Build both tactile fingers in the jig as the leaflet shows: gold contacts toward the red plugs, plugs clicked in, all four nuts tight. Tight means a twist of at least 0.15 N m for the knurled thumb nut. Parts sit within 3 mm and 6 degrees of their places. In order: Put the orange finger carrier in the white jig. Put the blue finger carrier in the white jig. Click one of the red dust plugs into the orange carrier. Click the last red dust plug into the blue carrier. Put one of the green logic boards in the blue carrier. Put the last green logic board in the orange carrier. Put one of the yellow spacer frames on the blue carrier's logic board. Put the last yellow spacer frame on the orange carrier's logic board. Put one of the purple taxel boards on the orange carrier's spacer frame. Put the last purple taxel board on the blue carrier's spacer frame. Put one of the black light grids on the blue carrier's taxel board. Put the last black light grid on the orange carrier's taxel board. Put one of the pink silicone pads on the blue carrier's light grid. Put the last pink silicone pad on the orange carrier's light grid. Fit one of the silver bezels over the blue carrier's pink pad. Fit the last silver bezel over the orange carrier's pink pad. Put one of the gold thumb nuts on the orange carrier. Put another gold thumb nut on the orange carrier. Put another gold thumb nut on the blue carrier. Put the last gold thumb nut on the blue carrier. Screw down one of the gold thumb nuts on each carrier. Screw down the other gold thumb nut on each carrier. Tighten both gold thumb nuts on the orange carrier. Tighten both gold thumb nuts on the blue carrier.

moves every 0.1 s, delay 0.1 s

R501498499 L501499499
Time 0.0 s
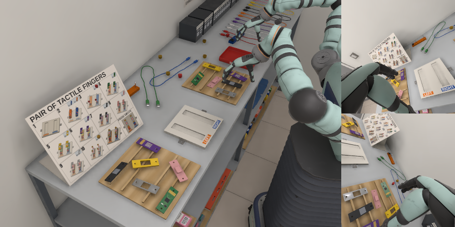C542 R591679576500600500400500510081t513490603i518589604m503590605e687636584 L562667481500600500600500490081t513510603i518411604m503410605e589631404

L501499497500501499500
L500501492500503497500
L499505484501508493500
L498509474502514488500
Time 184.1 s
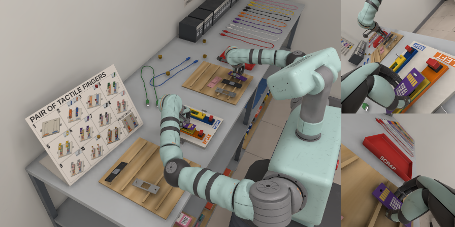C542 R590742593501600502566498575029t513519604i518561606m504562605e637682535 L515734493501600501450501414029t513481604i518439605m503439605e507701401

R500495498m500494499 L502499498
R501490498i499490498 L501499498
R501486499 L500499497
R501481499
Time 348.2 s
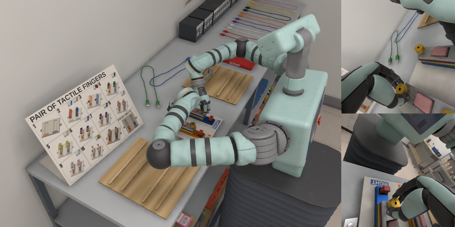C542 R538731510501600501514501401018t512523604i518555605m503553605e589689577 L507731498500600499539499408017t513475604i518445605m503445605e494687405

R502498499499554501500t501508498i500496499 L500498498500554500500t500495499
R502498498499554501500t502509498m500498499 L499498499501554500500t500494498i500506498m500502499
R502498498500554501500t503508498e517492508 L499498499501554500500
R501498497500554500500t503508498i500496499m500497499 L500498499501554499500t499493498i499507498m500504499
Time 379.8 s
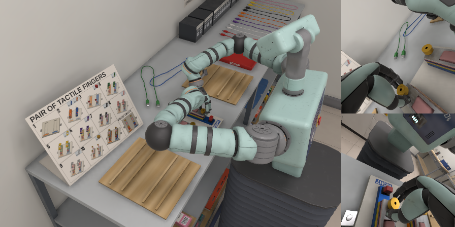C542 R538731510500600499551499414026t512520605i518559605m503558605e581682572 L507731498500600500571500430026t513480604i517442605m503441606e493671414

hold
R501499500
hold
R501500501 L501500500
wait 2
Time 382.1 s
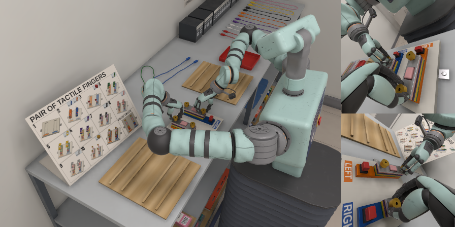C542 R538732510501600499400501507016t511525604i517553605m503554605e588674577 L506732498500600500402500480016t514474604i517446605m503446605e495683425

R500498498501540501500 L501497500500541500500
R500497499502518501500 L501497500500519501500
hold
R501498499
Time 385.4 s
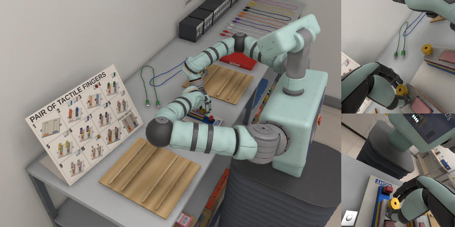C542 R538731510500600500550500413026t513520604i518559605m503559606e581681572 L507731498500600500571500430026t513480605i518441605m503441606e494668415

R501499500t500504500i500496500m500494499 Lt500494500i500504500m500506500
R501499500501501500500 L501499499500502500500
R501499500501503500500t500504500i500496500m500494500 L501499499500504500500i500504500
R501499499500508500500t500504500i500496500 L501499499500508500500t500499500m500501499
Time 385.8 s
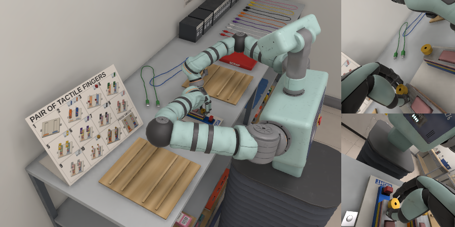C542 R538731510500600500549500413020t513522604i518555605m503554605e582680573 L507731498500600500570500428019t513476605i518444605m503446606e494668415

R502499499500526500500t500502500i500499500m501500500 L501499499499525500500t500496499m501502499
R502499499500544500500t500505499i500497499m500499499 L501499498499543500500t501492498i500504499m501503499
R502498499500550500500t501509497i500496498m500498498 L501499498500550499500t500491497i500505498
R502498499499550501500 L500499498501551499500t500491497i500507498m500505498
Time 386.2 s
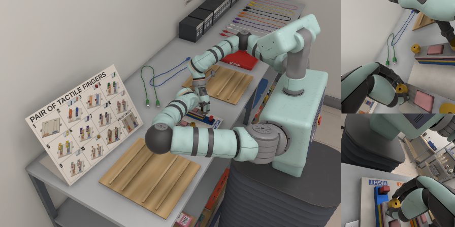C542 R538732510501600501504501400018t512523604i518554605m503553605e592679579 L507732498500600498530498405017t514474604i518444605m503446606e494670406

R501498499499549501500t503509498i499494499m500496499 L500498499501549500500e499513497
R501498498500549501500 L500498500501549500500
R502498498500550500500 L500498500501550499500t499492498
R502498498499551500500 L500498499500551499500
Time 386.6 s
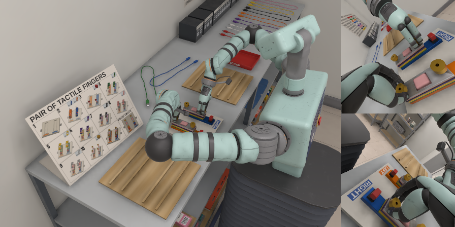C542 R538732510501600502435502424016t512525604i518554605m503553605e599673582 L506732498499600499457499410016t514474604i518445605m503447605e493677407

R501499498500552501500 L501498500500553499500
R500498498500554501500 L502498500500554499500
R500498497500555501500 L501498500500555500500
R500498497501554501500 L501498499500555500500
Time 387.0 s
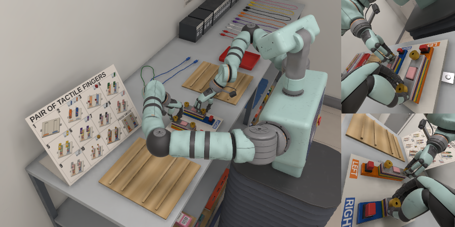C542 R538732510502600499400502494016t512525604i517554606m503553605e588673577 L506732498500600500405500468016t513474604i518446605m503447605e494682424

R500498498501542502500 L501498499500542500500
R500498498502520502500 L501497499499520501500
Lt499493498i499504499m501503499
L502498500500501500500t499494498i499503499
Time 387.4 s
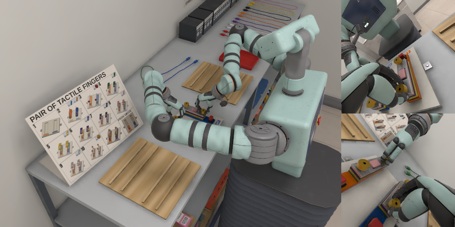C542 R537731510499600500409500541016t512525604i517554606m503553605e578669569 L506731498500600500401500516016t513474604i518446605m503447605e497682434

R501498499t503505499i500496499m500498499
L501498499
hold
Rt501503499i500498499m500499499 L501498498t499497500i500502500m500502500
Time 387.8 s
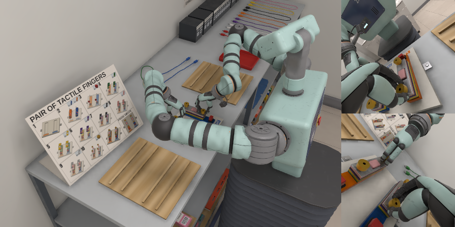C542 R537731510500600500409499541016t513524604i518554606m503553605e578669569 L506732498500600500401500517016t513475604i518445605m504446605e497682434

R501499499500499499500t499500500i499500500m501500500 L501498498500498500500t500500501i500501500m500501500
R501499499500498499500t500499500i500501500m500501500 L501498498500497500500t500501500i500499500m500499500
R501498499500496500500t500498500i500502500m500502500 L501498498500496500500t500501500i500498500m500498500
R501498499500484500500t500498500i500502500m500502500 L501498498500485500500t500502499i500497499m500497499
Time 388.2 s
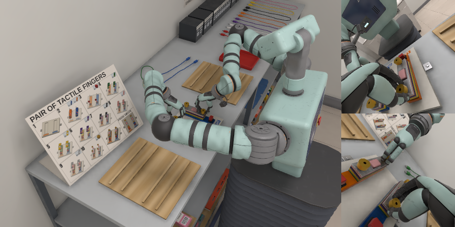C542 R537731510500600500408500539019t512523604i517555606m503554605e579669570 L506731498500600500401500514019t513476605i518445605m503445606e496682433

R502499499499464500500t500497500i500503500m500503500 L501499499500464501500t500503500i500497500m500497500
R502499499499451500500i500503500m500503500 L502499499500450501500i500499500m500498500e492500459
R503499500500447500500i500503500m500503500 L502498499500447500500t500502500m500498500
R502499501500446500500 L501498499501446499500i500500501
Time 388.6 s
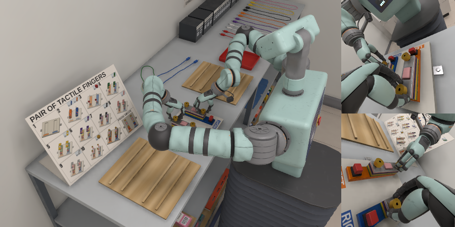C542 R538732510502600501401502484025t512520604i518558606m503557605e594675580 L506732498499600499409498458024t513479605i518442605m503442605e493681417

R501499500499446500500t501500500 L501499499501447500500t500501500i500499500
R500498501498448500500t501500500i500499500 L501499499501449500500i500499500
R499497501498451500500i500499500 L501499500501450500500
R499497500498451500500 L502499500501450500500
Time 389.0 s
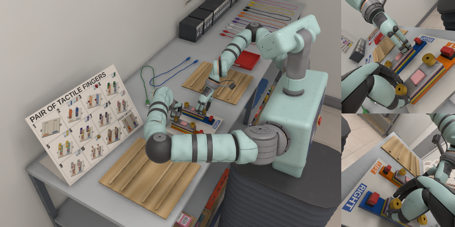C542 R538732510501600502443502418026t513520604i517559606m503559605e597673582 L506732498499600498466498406026t513480605i518441605m503441605e493673405

R500498500499450500500 L502498500501451500500
R501499500499450500500 L502498501501451500500
R501499499499449499500 L501498501501448501500
R500498499500451499500 L500497501501450502500
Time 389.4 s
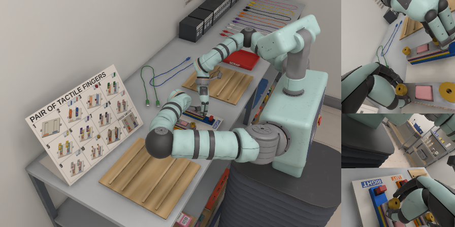C542 R538732511499600500515500401026t513520604i517559606m503559605e587680576 L507732498501600499540498408026t513480605i518441605m503441605e493670409

R501498499500469499500 L500497501501469502500
R502498499501488499500 L501498500500489501500
R502498499
L502498499500500501500
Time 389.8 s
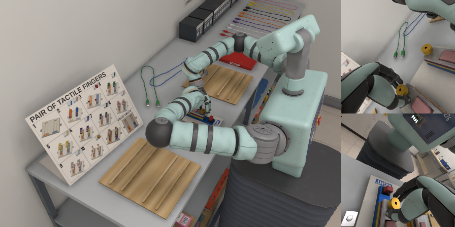C542 R538731510500600500551500414026t513520604i517559606m503559605e581680572 L506731498500600500571500430026t513480605i518441605m503441605e494668415

hold
hold
hold
hold
R501499499500501501500t500505500i500494500m500495500 L501499500500501500500t500494500i500504500m500505500
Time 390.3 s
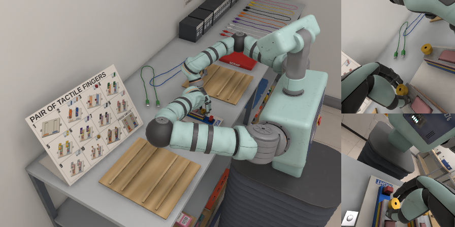C542 R538731510501600500551500414026t513520604i517559606m503559605e581680572 L507731498500600500571500430026t513480605i518441605m503441605e494668415

R501499499500503501500e501498501 L501499500500502500500
R501499500500504500500m500495500 L501498500500503500500i500505500m500505500
R501498500500507500500t500501500i500498499m501500500 L501498500500507500500t500499500i500501500m500500499
R502499499500525500500t500504498i500495498m501500499 L501499499500525500500t500495498i500502499m500501499
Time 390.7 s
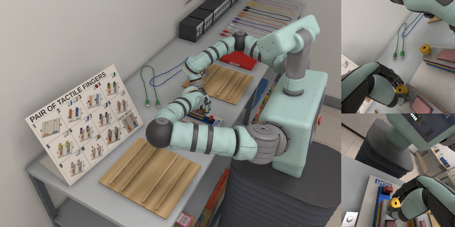C542 R538731510500600500544500410019t512523605i518555606m503554605e582679573 L507731498500600500566500425019t513476605i518445605m503445605e493669414

R502499499500544500500t501509498i500493498m500499499 L501499498499544500500t501490497i500504499m500502499e500502473
R502498499500551500500 L501499498500551499500
R502498499499550501500t503509498m500498500 L499498498501551499500t499492498i500505499m500503499
R501499499499550501500i499494498 L498498499501549500500m500504499e500514496
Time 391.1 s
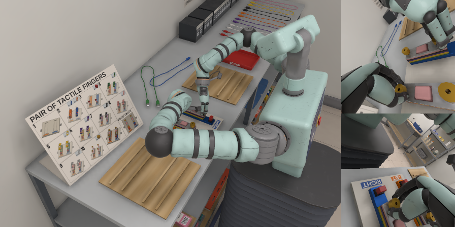C542 R538732510500600501476501403016t511524604i518553605m503554605e594676581 L507732498500600498502498400015t514473604i518445605m503445605e494669405

R501499498500550500500t504509498i499493498m500498500 L499498500501549500500i499506498
R502498498500549500500 L499498500501550499500
R502498497499549501500 L500498500501550499500t497493498
R501499497499550501500 L500498500500550499500
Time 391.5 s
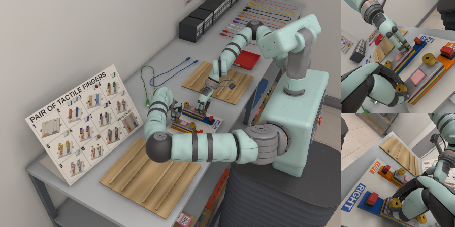C542 R538732510501600501416502446016t511525604i517553605m503554605e598670582 L506732498499600500433499425015t515473604i517446605m503446605e493679410

R500498498500552501500 L500498500500552499500
R500498498500554501500 L501497500500554500500
R500498497500555501500 L501498500500555500500
R500498498501545501500 L501498501500545500500
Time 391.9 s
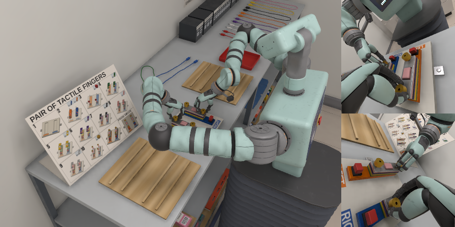C542 R538732510501600498403501523016t511525604i517554605m503553605e584670574 L506732498500600500400500496015t514473604i517446605m503446605e496682429

R500498498502522501500 L501497500500523500500
R500498498502506501500
L501498500499501501500t497495498i500504499
R501498499t504507498i500493498 Lt497496499i500503500m501503499
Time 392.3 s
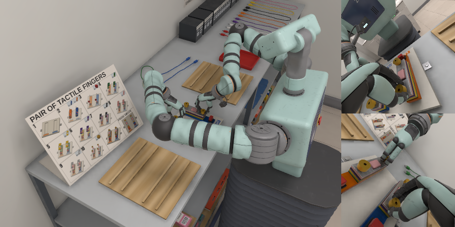C542 R537732510500600500409500542016t512525604i517553605m503553605e578667569 L506732498500600500401500517015t513474604i517446605m503446605e497682434

Rt504506498i500494498
Ri500494499 L501498499i500503499
Le501510501
Rt503506499 Le502518501
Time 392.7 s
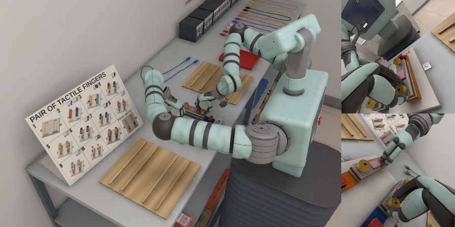C542 R537731510500600500409499542016t513524604i518554606m503553605e578667569 L506732498500600500401500517016t512474604i518446605m504445605e497683434

Le502517502
hold
hold
hold
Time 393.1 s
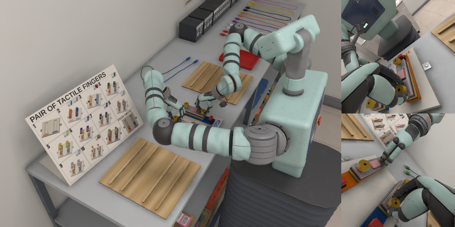C542 R537731510500600500409499542017t513524604i518553606m503553605e577667569 L506732498500600500401500517016t512474604i518446605m504445605e498687434

R501499499500501500500i499495498 L501498499i500502500
Rt501503499i500498499m500500499 L501498498500501500500t499498500i500501500m500501500
R501499500500500499500t500499500i500501500m500501500 Lt500501500i500499500m500499500
R501499500500496499500 L501498499500496500500
R501499499499478500500t500498500i500502500m500502500e521511518 L502498499500478500500t500502500i500498500m500498500
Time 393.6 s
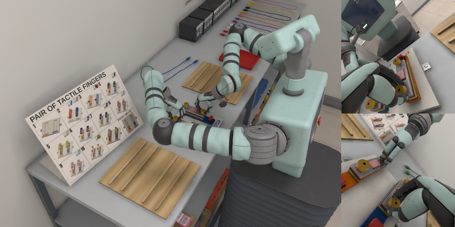C542 R537732510501600500409500541018t513523604i518554606m503554605e578668570 L506732498500600499401500516018t512475605i518446605m503444606e497687434

R502499499499459500500t500498500i500502500m500503500 L502499499500459500500t500502500i500497500m500498500
R502499499500451501500t500496500i500504500m500504500 L502499499501451500500t500504500i500496500m500496500
R502499500500449501500t500493500i500508500m500507500 L501499499501449500500t500507500i500493500m500494500
R502498501500449500500t500495500 L501498499500449500500i500495500
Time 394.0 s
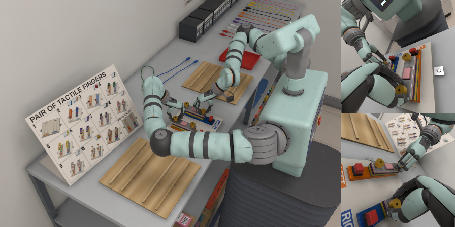C542 R538732509501600501401501483025t512520604i518557606m503557605e594672580 L506732498500600499409499458024t512478605i518442605m503441606e495691417

R502498501499449500500i500504499 L501498499501449500500
R500498501498450500500 L501499500501450500500
R499498501498451501500 L501499500501451500500
R499498501499451501500 L502499500501451500500e500491487
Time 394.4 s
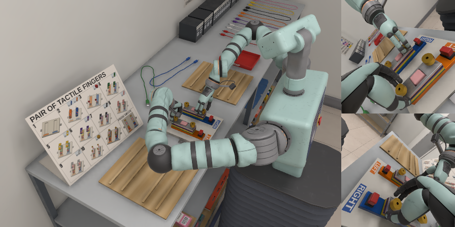C542 R538732510501600501441501419034t512516604i518563605m503562605e597670582 L506732498500600498464498407033t512483605i518438605m503437606e494687404

R500498500499450500500 L502499500501450500500
R500498499499449499500 L502498500501450500500
R500499499500449499500 L501498501501449501500
R500499500500449500500 L501498501500449501500
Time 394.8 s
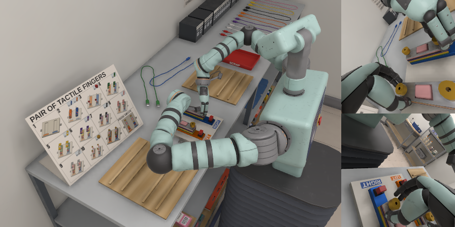C542 R538732510500600500513500401034t512516604i518563605m503562605e587678576 L507732498501600499538499408033t512483605i518438605m503437606e494685407

R501497500500452500500 L501497501500452501500
R501489499500468500500 L502489501500469501500
R499481501 L505481499500488501500t503501500
R486482509 L518482491
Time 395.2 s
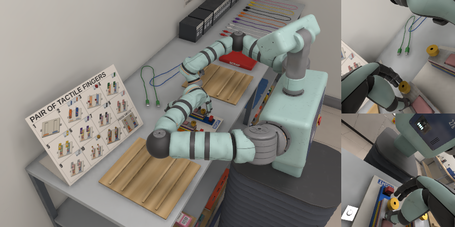C542 R537729511500600499564499423034t512516604i518563605m503562605e578676570 L507729498501600500582499442034t511484605i518438605m503437606e493679417

R470488516 L532488482t501500500
R462495520e481512482 L539495478
R461502521501500500500e481529479 L539502478
R475511515e486529483 L527511485499500500500
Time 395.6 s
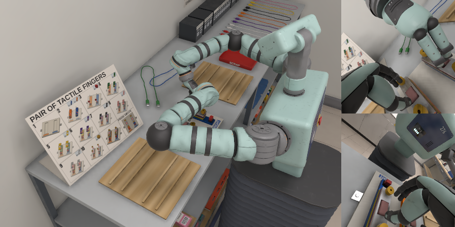C542 R524725518500600499564499424034t512516604i518563605m503562605e571680563 L520725491500600501582500443034t513484605i518438605m503437606e493674419

R491517506 L512516494
R499512501 L504511498
R502504500 L503503499
hold
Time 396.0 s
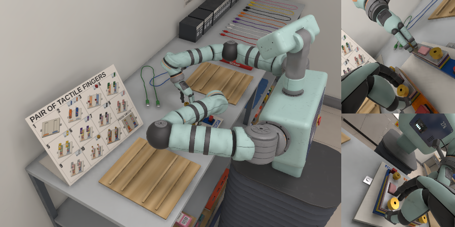C542 R519731521500600499564499423034t512516604i518563605m503562605e570686561 L525731488500600500582500443034t513484605i518438605m503437606e494677421

hold
hold
hold
hold
R501499500
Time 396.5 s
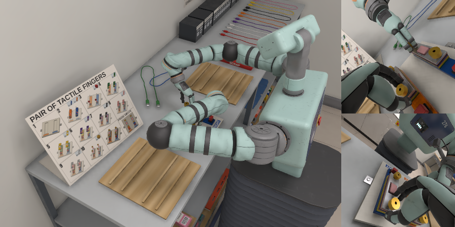C542 R519731521500600500564500423034t512516604i518563605m503562605e570686561 L525731488500600500582500443034t513484605i518438605m503437606e494677421

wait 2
Rt500502500i500499500m500498500 L501499500t500497500i500501500m500503500
Rt500508500i500493500m500493500 Lt500495500i500507500m500506500
Rt500506500m500495500 Lt500495500i500510500
Rt501505499i500498500m500499500 L501498500500501500500t500495500i500504500m500506500
R501498500500501500500t500501500i500499500m500499500 Lt500495500i500505500m500506500
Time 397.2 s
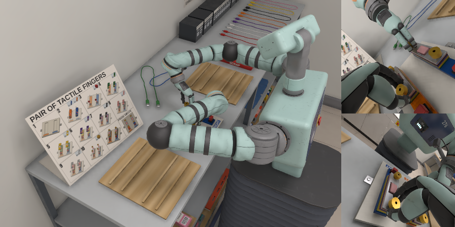C542 R519731521500600500564500423022t513522604i518557605m503557605e570686561 L525731488500600500582500443022t513479605i518445605m504443606e494677421

R501498500500502500500t500503500i500496500m500496500 L501499499500502500500t500496500i499500500
R501498499500503500500i500496500 L501499499500503501500t500499500i500501500m500501500
R501499499500507500500t500503500i500496500m500496500 L501499499500507500500t500496499i500503499m500501499
R502499499500525500500t500501500i500499500m500501500 L501499499500525500500t500492497i500506498m500503498
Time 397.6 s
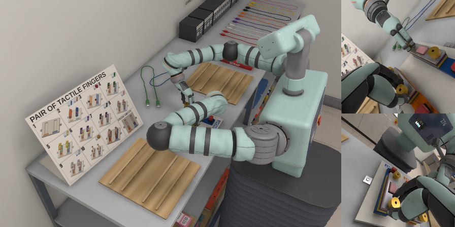C542 R519731521500600500559500420018t513524604i518555605m503554605e571686562 L525731488500600500578500438018t513476605i518445605m503446606e493678418

R503499499500544500500t501506498i500497499m500500499 L501499498500544500500
R502498499500553500500t501507498 L501499498500553500500t500491498i500506499m500504499
R501498499500554501500t501507498i499497499 L500499498500555500500t499492498
R501498498499555501500t501507498i499496499m501498500 L500498498501555499500
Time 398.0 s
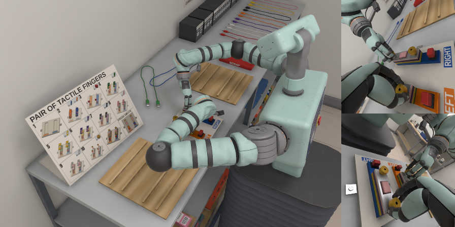C542 R520731521501600501490501401017t512525604i518554605m503555604e585689574 L525731488499600498516498401016t514474604i518446605m503446605e494683400

R501498498499555501500 L500498499501554499500t499493498i499507498
R501498498499554501500i500495499m500497500 L499498499501554499500
R501498498499554501500t502507498 L499498500501554499500
R500498498499554500500m500497499 L499499500501555499500
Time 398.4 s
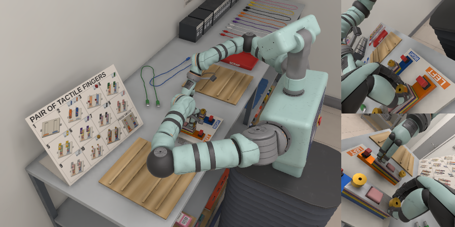C542 R520731521501600501420501440016t512525604i518554605m503554605e595683580 L525731487499600499439499421016t514475604i517447605m503447605e494683400

R500498498499554500500 L500498500500555499500
R499498498500554501500 L500498500500555499500
R499498498501551501500 L500498500500551500500
R500497498501532501500 L500498500500532500500
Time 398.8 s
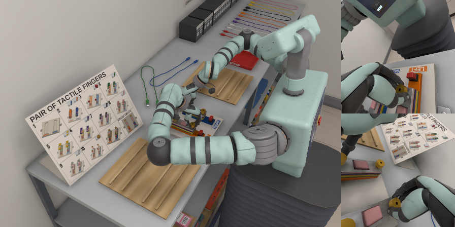C542 R519731520501600499401501516016t512525604i518553605m503554605e587680577 L524731487500600500401500489016t514475604i517447605m503447605e494686416

R500497498501511501500
hold
Lt498493498
L501498500
hold
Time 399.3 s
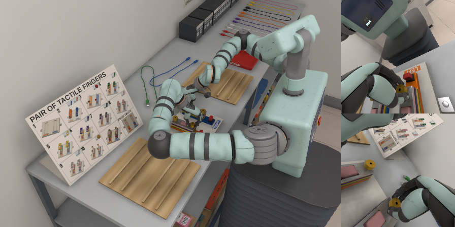C542 R519731520500600500403500525016t512525604i518554605m503554605e585679575 L524731488500600500400500499016t514475604i517447605m503447606e494686418

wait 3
Rt501504499i500498499m500499499 L501498499t499496499i500503499m500502499
R501497500500499500500t500501500i500499500m500499500 L501498499500499500500t501500500i500501500m500501500
R501497500500497500500t500499500i500501500m500501500 L501498499500497500500t500501500i500499500m500499500
R501498499500492500500t500498500i500502500m500502500 L501498499500492501500t500502500i500498500m500498500
R501498499500474500500t500498500i500503500m500503500 L501499499500474501500t500502500i500498500m500497500
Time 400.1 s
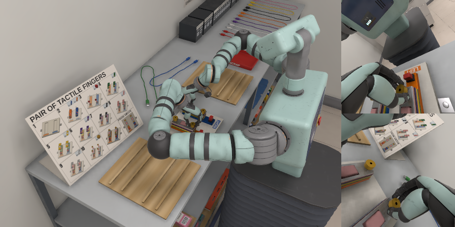C542 R519731520500600500402500521019t512523604i518554605m503555605e586679576 L524731487500600500400500495018t514476604i518445606m503446606e494686417

R502499499500456500500 L501499499500456500500t500503500i500497500m500497500
R502499500500448500500i500503500m500502500 L501499499500448500500t500502500i500497500m500497500
R501498501499446500500t500499500 L501499499501446500500i500497500
R500498501499445501500t500498500m500501500 L502499499501445500500m500498500
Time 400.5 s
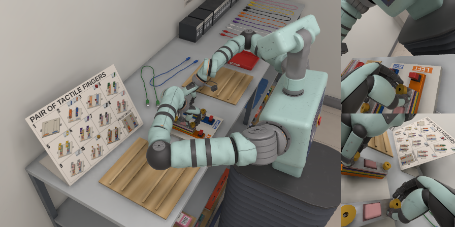C542 R520731520502600501410502457023t512522604i518557605m503558605e594681580 L524731487499600499424498435024t514479604i518442605m503442606e494684401

R500498501499446501500 L502499500501445499500t499501500i500499500
R501498501499446500500 L502498500501446500500
R501498500499445500500i499500500 L502498500501446500500t499501500
R501499499499445500500 L502498501501446500500
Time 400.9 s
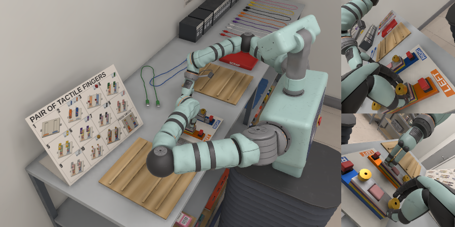C542 R520731521500600501470501405025t512520604i518558605m503558605e587686576 L525731487500600498496498400026t513479604i518441606m503441606e494680398

R500499500500445499500 L502498501501445501500
R500498500500445499500 L501498501501445501500
R501498499500449500500 L501498501501449501500
R501498499501468500500 L501497501500469502500
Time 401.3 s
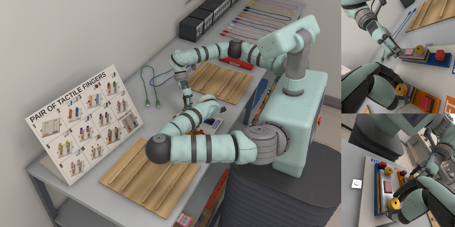C542 R519731521500600499549499413026t512520604i517558605m503558605e572686563 L525731488502600500570499429026t513480604i518441606m503441606e493677417

L501497500499489502500
hold
L501499499500500501500
L501499500
